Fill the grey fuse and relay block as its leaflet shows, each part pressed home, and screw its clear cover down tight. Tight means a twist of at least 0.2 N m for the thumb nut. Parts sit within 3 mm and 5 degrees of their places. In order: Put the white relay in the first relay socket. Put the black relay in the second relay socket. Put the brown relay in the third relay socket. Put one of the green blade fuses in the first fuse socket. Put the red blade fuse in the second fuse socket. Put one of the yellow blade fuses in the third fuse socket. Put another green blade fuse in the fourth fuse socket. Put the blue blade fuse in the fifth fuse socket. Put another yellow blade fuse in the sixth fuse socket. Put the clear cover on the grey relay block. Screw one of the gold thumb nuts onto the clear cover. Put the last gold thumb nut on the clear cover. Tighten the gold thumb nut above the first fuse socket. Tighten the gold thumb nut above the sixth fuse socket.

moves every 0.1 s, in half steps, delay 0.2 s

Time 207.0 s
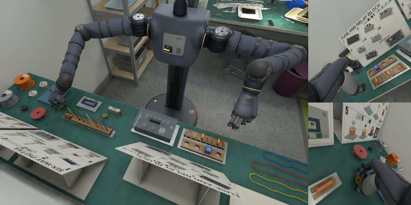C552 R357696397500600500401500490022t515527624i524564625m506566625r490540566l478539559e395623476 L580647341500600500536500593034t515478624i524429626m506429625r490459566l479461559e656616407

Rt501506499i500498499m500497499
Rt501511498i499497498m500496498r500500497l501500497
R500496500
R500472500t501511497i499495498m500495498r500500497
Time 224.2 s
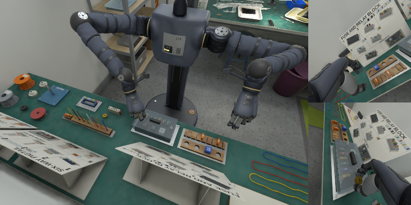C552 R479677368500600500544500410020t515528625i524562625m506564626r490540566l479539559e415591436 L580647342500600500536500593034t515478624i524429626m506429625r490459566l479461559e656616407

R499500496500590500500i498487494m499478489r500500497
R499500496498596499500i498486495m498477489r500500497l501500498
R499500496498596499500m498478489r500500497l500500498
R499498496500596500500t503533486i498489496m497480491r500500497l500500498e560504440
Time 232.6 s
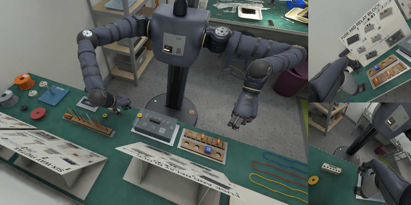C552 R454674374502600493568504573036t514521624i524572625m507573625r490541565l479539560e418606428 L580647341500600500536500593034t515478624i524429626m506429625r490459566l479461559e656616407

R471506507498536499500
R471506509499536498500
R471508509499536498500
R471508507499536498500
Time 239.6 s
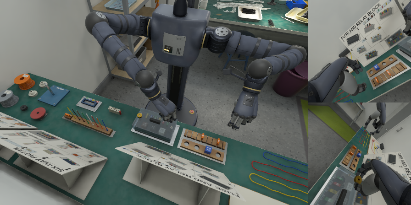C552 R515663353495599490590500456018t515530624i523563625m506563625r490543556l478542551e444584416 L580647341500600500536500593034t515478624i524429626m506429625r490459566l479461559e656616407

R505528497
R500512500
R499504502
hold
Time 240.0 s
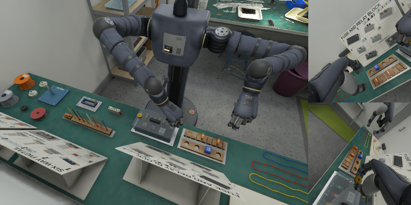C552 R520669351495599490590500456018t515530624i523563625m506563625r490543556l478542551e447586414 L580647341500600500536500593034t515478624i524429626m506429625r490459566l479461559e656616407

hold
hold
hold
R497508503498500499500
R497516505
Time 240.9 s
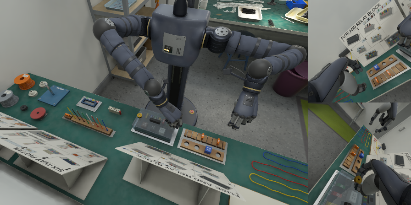C552 R519673352495599488590499456018t515530624i523563625m506563625r490543556l478542551e447587413 L580647341500600500536500593034t515478624i524429626m506429625r490459566l479461559e656616407

R500508500
R500504500
hold
hold
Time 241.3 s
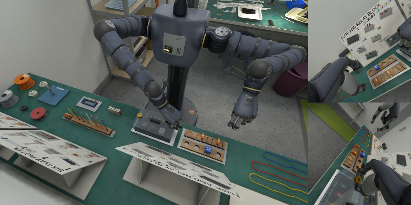C552 R519675352495599488590499456018t515530624i523563625m506563625r490543556l478542551e448588413 L580647341500600500536500593034t515478624i524429626m506429625r490459566l479461559e656616407

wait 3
R500504500t500518494i499491497
R500508500t500514496i499493498m500493497
Rt500505499i500498499m500497499
Rt500499500i500501500m500501500
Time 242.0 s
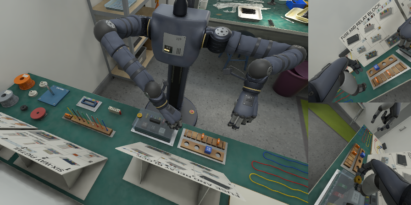C552 R519676352495599488590499456018t515530624i524563625m506564625r490543556l478542551e448588413 L580647342500600500536500593034t515478624i524429626m506429625r490459566l479461559e656616407

Rt500498500i500502500m500502500
Rt500497500i499503500m500503500
Rt500496500i499504500m500504500
Rt500494500i500507500m500507500r500500503l501498502
R499500502i500505500r500499504l500499503
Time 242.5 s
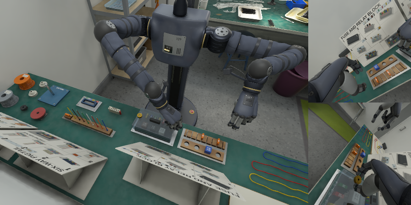C552 R519676352495599488590499456026t515526624i523567625m506567626r490543556l478542551e448588413 L580647341500600500536500593034t515478624i524429626m506429625r490459566l479461559e656616407

Rr500498507l500499504
Rr500499504l500499503
Rr500500504l501498504
Rr500500502
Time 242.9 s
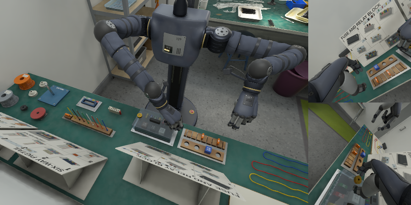C552 R519676352495599488590499456036t515522624i523572625m507573626r490541562l478540555e448588413 L580647341500600500536500593034t515478624i524429626m506429625r490459566l479461559e656616407

Rr500500502l501499503
Rr500500502
Rr500500502
Rr500499501
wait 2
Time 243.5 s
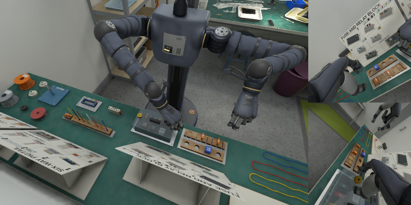C552 R519676352495599488590499456036t515521624i523572625m507573626r490540566l479539559e448588413 L580647341500600500536500593034t515478624i524429626m506429625r490459566l479461559e656616407

R500474500
R498446501
R490430506
R480434513 L495500503
R461452523501508498500 L472506505
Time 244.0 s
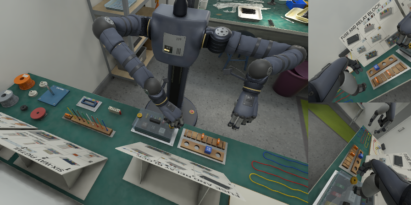C552 R518667353495599488590499456036t515521624i523572625m507573626r490540566l479539559e446584416 L580647341500600500536500593034t515478624i524429626m506429625r490459566l479461559e656616407

R440474531502516499500 L446514508
R424484537503520497500 L422520512e465512439
R414486543503522497500 L407524516e453514427
R408486548505522497500 L400526517e442514422
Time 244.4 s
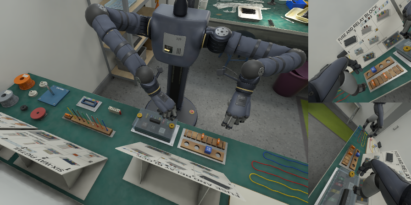C552 R507659359496599489585498447036t515521624i523572625m507573626r490540566l479539559e438574425 L570650343500600500536500593034t515478624i524429626m506429625r490459566l479461559e651618399

R408486550504520499500e443476572 L400526517e430518421
R408486548502520499500 L400526518e421520423
R411488546502520499500 L400526518e418520428
R411486546505520497500 L400526517
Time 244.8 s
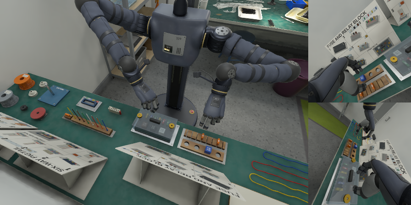C552 R486656370496600492575498434036t515521624i523572625m507573626r490540566l479539559e426568441 L548656347500600500536500593034t515478624i524429626m506429625r490459566l479461559e636622382

R410486548505520497500 L402526517
R408486548504520499500 L408528517
R408486548504520499500e455512589 L422530514
R410486548504520499500e445536595 L450536509
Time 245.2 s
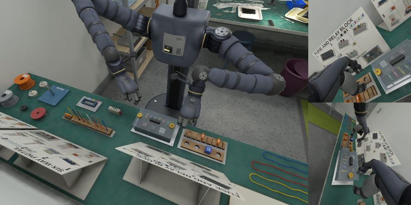C552 R467653380498600495564498423036t515521624i523572625m507573626r490540566l479539559e415568460 L527662350500600500536500593034t515478624i524429626m506429625r490459566l479461559e616627369

R410486548502520499500e442558598 L474540505
R409486546502520499500e449570598 L489530503
R409484546504520499500e460576593 L498514501
R411486546504520499500e470578587
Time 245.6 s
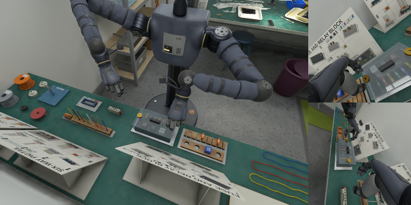C552 R447650391499600497551498414036t515521624i523572625m507573626r490540566l479539559e403580482 L519669352500600500536500593034t515478624i524429626m506429625r490459566l479461559e608631366

R416486544504520499500e480576575
R433490534504516501500e489558557
R453494522502512501500e495544534
R477496510e498522516
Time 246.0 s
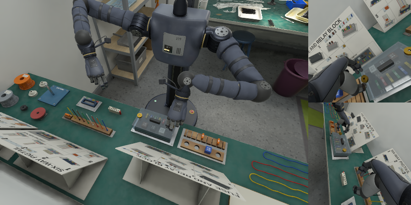C552 R430648400500600499539499408036t515521624i523572625m507573626r490540566l479539559e398596499 L519670352500600500536500593034t515478624i524429626m506429625r490459566l479461559e609631367

Re499504502
hold
R498500499
hold
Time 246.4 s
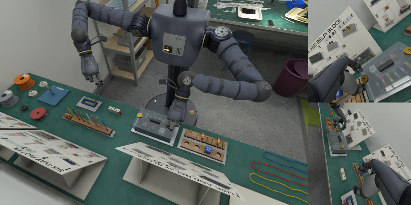C552 R427647401500600499536499407036t515521624i523572625m507573626r490540566l479539559e398599501 L519670352500600500536500593034t515478624i524429626m506429625r490459566l479461559e609631367

R500500500 L500500500
hold
hold
L500514500
L500526500
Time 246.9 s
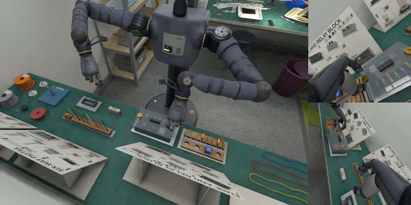C552 R426647401500600499536499407036t515521624i523572625m507573626r490540566l479539559e398599501 L519670352500600500536500593034t515478624i524429626m506429625r490459566l479461559e609631367

L500528500
L500522500
L500514500
hold
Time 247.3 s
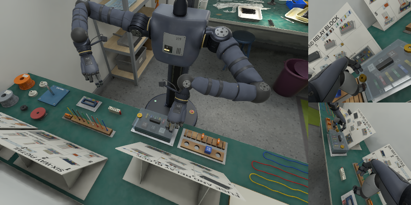C552 R426647401500600499536499407036t515521624i523572625m507573626r490540566l479539559e398599501 L519675352500600500536500593034t515478624i524429626m506429625r490459566l479461559e609634367

hold
hold
L499500496
L499500489500498500500
L508498479500494500500
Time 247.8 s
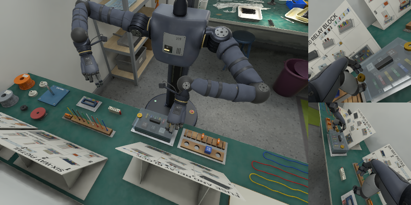C552 R426647401500600499536499407036t515521624i523572625m507573626r490540566l479539559e398599501 L519676352500600500536500593034t515478624i524429626m506429625r490459566l479461559e609634367

L516498473500488500500
L513500468500484500500t500498500
L505500466500484500500t499495499
L490500468500484500500t500492499
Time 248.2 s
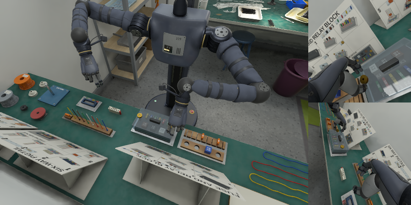C552 R427647402500600499536499407036t515521624i523572625m507573626r490540566l479539559e398599501 L521676347500600500529500596040t515483625i524429626m506429625r490459566l479461559e609634367

L478500475499484502500t502491499
L472500490499484502500t505492499e462496488
L469498506498484499500t507495500e454500487
L474500520498484499500t507500501e457504490
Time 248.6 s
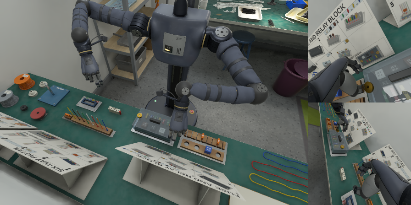C552 R427647401500600499536499407036t515521624i523572625m507573626r490540566l479539559e398599501 L519676341500600501519500598033t510476624i524429626m506429625r490459566l479461559e604634366

L484502529500484500500t506503501
L500502531500484500500t504506501
L515500529500484500500t501506501
L525500521500484500500t498506501
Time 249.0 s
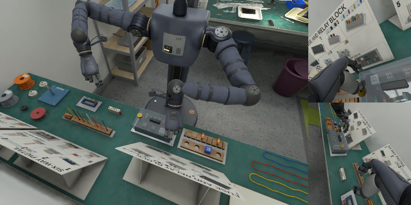C552 R426647401500600499536499407036t515521624i523572625m507573626r490540566l479539559e398599501 L515676345500600500507500600028t518472624i524429626m506429625r490459566l479461559e597635364

L532500513500484500500t497505501
L534502499501484498500t494504501
L533502486501484498500t493501500
L526500474500484500500t492498499
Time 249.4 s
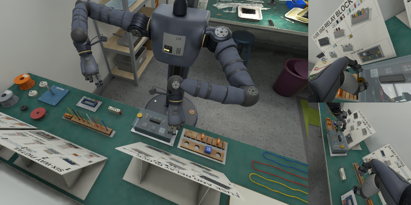C552 R426647402500600499536499407036t515521624i523572625m507573626r490540566l479539559e398599501 L520676350500600500495500600037t521480625i524429626m506429625r490459566l479461559e599636365

L513500466500484500500t494494499
L498500468500484500500t497492499
L484500475500484500500t501491499
L475500485500484500500t504491499e463490490
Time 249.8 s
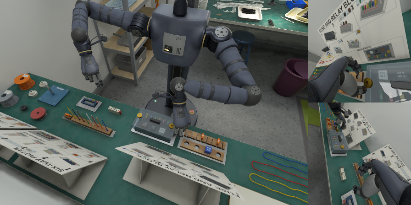C552 R427647401500600499536499407036t515521624i523572625m507573626r490540566l479539559e398599501 L524676345500600500483500599040t510484625i524429626m506429625r490459566l479461559e600636365

L470498496500484500500t508493500e459484489
L470498511500486500500t510499501e457484490
L475502524500486500500t509504502e463484492
L487502532500484500500t507508502e473478493
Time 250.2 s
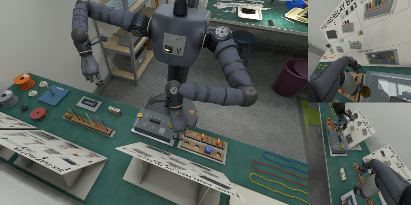C552 R427647401500600499536499407036t515521624i523572625m507573626r490540566l479539559e398599501 L520676342500600500471500596026t510469622i524429626m506429625r490459566l479461559e592634363

L503502534500484500500t503511502e487478494
L519502528500484500500t499512502e501476496
L528500520500484500500t496510501e511474497
L533500507500484500500t493507500e515468498
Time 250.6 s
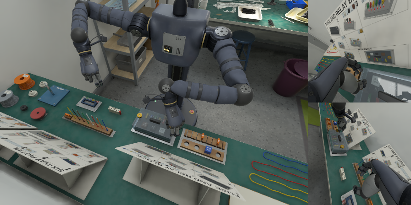C552 R426647401500600500536499407036t515521624i523572625m507573626r490540566l479539559e398599501 L518676348500600500461500592030t522473624i524429626m506429625r490459566l479461559e589629362

L535500495500486500500t492502500e521472499
L528498483500486500500t494498500e513468499
L517500474501484498500t496494499e507468498
L504500470500484500500t499493499e492476498
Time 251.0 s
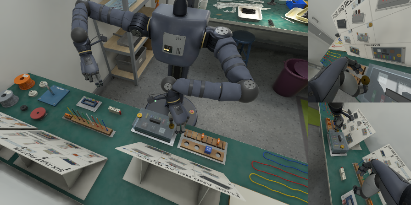C552 R427647402500600499536499407036t515521624i523572625m507573626r490540566l479539559e398599501 L526676349500600500449500586042t514485625i524429626m506429625r490459566l479461559e592623362

L491500473500484500500t503492499e480480497
L479498480500484500500t506492500e466478495
L468498489500484500500t510494501e453478498
L465500505500484500500t511500501e453476498
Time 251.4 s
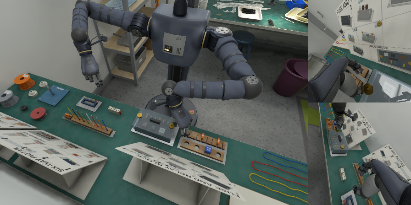C552 R427647402500600499536499407036t515521624i523572625m507573626r490540566l479539559e398599501 L526677344500600500440500580034t506478623i524429626m506429625r490459566l479461559e589618361

L470502519500484500500t509505502e459478499
L481502530500484500500t506509502e465478501
L494502536500484500500t501510502e477472502
L510500534500486500500t497510501e487470503
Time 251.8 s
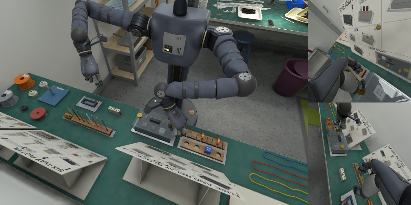C552 R426647401500600500536500407036t515521624i523572625m507573626r490540566l479539559e398599501 L520676345500600500431500572026t520470623i524429626m506429625r490459566l479461559e580613361

L522500527500486500500t495506500e501472502
L531500515502484501500t494503500e512472503
L535500501502484501500t494499500e515470504
L528500489500484500500t496496500e509470505
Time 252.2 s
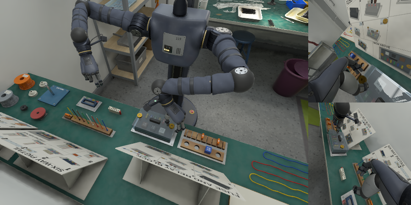C552 R426647401500600499536499407036t515521624i523572625m507573626r490540566l479539559e398599501 L523677352500600500423500564039t519483625i524429626m506429625r490459566l479461559e580606361

L520500479500484500500t497493499e503472505
L510500472500484500500t500491499e495484503
L498498468500484500500t504490499
L485500473500484500500t508490500
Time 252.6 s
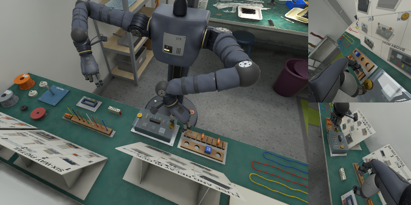C552 R426647402500600499536499407036t515521624i523572625m507573626r490540566l479539559e398599501 L528677350500600500416500554041t509485624i524429626m506429625r490459566l479461559e581601362

L472502482500484500500t511495500e462498502
L466502497500484500500t511501501e453486506
L466500511498484499500t508506502e459490506
L475500524500486500500t504509502e463488507
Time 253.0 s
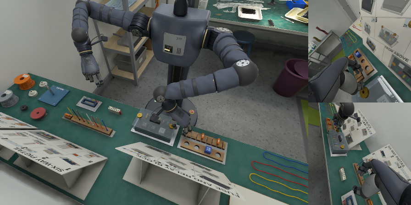C552 R427647401500600500536500407036t515521624i523572625m507573626r490540566l479539559e398599501 L525677345500600500409500542025t516468622i524429626m506429625r490459566l479461559e575600363

L487502534500486500500t500510502e475482508
L501500534500484500500t496509501e488486505
L512500532500484500500t493507501
L524500525500486500500t492503500
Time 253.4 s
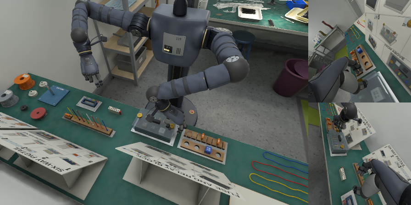C552 R426647401500600500536499407036t515521624i523572625m507573626r490540566l479539559e398599501 L521677350500600500405500532033t524476624i524429626m506429625r490459566l479461559e569597364

L532500513502486501500t491498500
L532500496502484501500t493495499
L528500483500484500500t496492499e512484503
L517500476500484500500t500490499e501484504
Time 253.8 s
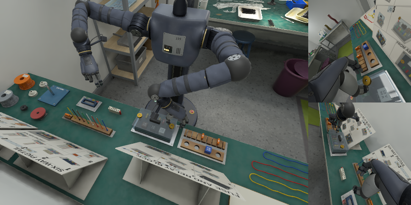C552 R426647402500600499536499407036t515521624i523572625m507573626r490540566l479539559e398599501 L527677354500600500402500520043t512486625i524429626m506429625r490459566l479461559e573597363

L504500470500484500500t505490500e496498501
L489500470500484500500t509492500e484506500
L475502477500484500500t511498501e465496505
L467504491500484500500t510503501e443472518
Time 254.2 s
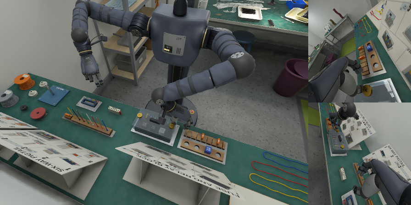C552 R427647402500600499536499407036t515521624i523572625m507573626r490540566l479539559e398599501 L529676350500600500400500509029t507473623i524429626m506429625r490459566l479461559e573595364

L464502505500484500500t507508502e433456527
L460500518500486500500t503511502e424452537
L462500527500486500500t498512502e425458540
L476500518t495510501e456476525
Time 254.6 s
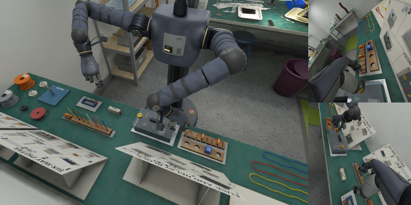C552 R427647401500600500536500407036t515521624i523572625m507573626r490540566l479539559e398599501 L523677349500600500400500497026t521470623i524429626m506429625r490459566l479461559e559587369

L493498504t495503500
L501500498499500502500t496499500
hold
L500500500500500500500t499498500
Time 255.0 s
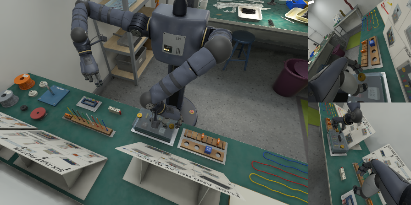C552 R426647402500600499536499407036t515521624i523572625m507573626r490540566l479539559e398599501 L519677352500600500400500492037t517480625i524429626m506429625r490459566l479461559e554584373

hold
hold
hold
L501502502500502500500t500495500i500505500m500504500
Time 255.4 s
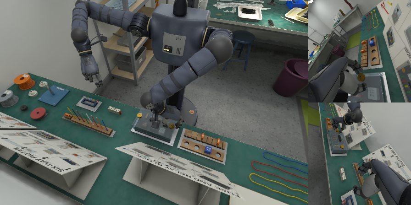C552 R426647401500600499536499407036t515521624i523572625m507573626r490540566l479539559e398599501 L519677352500600500400500492035t515478625i524429626m506429625r490459566l479461559e554584373

L502502507500504500500t500489500i500506500m500511500
L503500505500504500500t500492500i500506500
L501500502500504500500t500495500i500506500m500505500e505504497
L502500501500504500500t500495498i500503499m500500499e508506494
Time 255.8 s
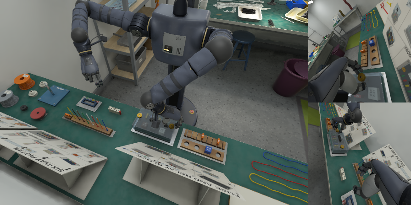C552 R426647401500600499536499407036t515521624i523572625m507573626r490540566l479539559e398599501 L519677353500600500400500494023t515472625i524434626m506435625r490459566l479461559e554584373

L502500501500512500500t502481493i499509497m500506496r500500498l500500499e512506493
L502502499500546500500t503468487i497514495m499513494r500500497l500500497e532516482
L504500499500582500500t503470488m499511495e558530470
L505498497500598500500t503468486i497516494m500512495r500500497e570528471
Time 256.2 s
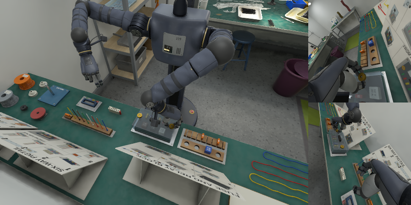C552 R426647401500600499536499407036t515521624i523572625m507573626r490540566l479539559e398599501 L519677353500600500400500503018t515470624i524437625m506439624r490459565l479461559e558586370

L503498495500600500500t504464484i498519493m500513494r500500497l501499498
L503498495498602501500t504463482i498519492l501499498
L502498494498602501500i498518493r500500497l501499498
L500500494500602500500t504465484i498517494m500512495l500500498e582498495
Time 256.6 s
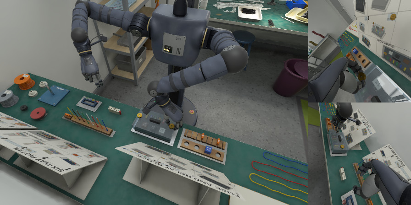C552 R427647401500600499536499407036t515521624i523572625m507573626r490540566l479539559e398599501 L520677352500600501427500569016t515470624i523437625m506441624r490459561l479460555e571588367

L500498494500602500500t504467486i498516494m500511495r500499497l500500498
L499498496499602502500t504469487i497515495m500510495l500500498e608524498
L497500495499602502500t504472488i497513495m499509495r500499498l500499498e618544501
L497498495500602500500t503474490i498512496m499508496r500499498e613544510
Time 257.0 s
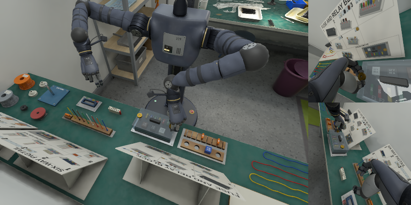C552 R427647401500600499536499407036t515521624i523572625m507573626r490540566l479539559e398599501 L520677352500600500496500600016t515469624i524437625m506440624r490459558l479460553e591589366

L497498497500600500500t503475491
L494500498499590502500t502474490r499499499e559496520
L496500499501580502500t502473489i498513495
L496500501502570501500t502474490i498512496m500507497
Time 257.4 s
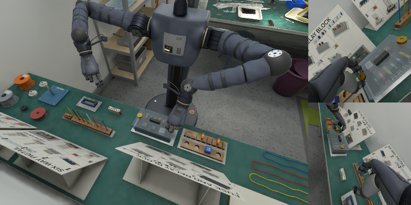C552 R427647401500600499536499407036t515521624i523572625m507573626r490540566l479539559e398599501 L520677351501600500565499576016t516470624i524437625m506440623r490458556l478459551e610594369

L494500500499558502500t501476491
L494498500499550502500t501469487i498516494m500509496e499494502
L493498502500546500500t500465484i498518493m500510495e512528495
L493498502500546500500t499466485e523558492
